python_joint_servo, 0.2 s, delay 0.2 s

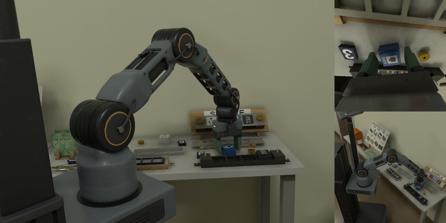R joints -6 53 79 0 48 125, 603 56 28, 0 0 -100, 88 -48 0, 64. Torso joints 490. Base. Camera -324 -649 458, 65 72 -24, 73 -68 -6
arm.servo_j([-0.105, 0.921, 1.382, -0.006, 0.837, 2.181])
arm.gripper.move(0.064)
torso.move(0.490)
base.move(0.000, 0.000, 0.000)

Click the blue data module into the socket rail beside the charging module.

arm.servo_j([-0.105, 0.922, 1.380, -0.006, 0.837, 2.182])
arm.gripper.move(0.024)
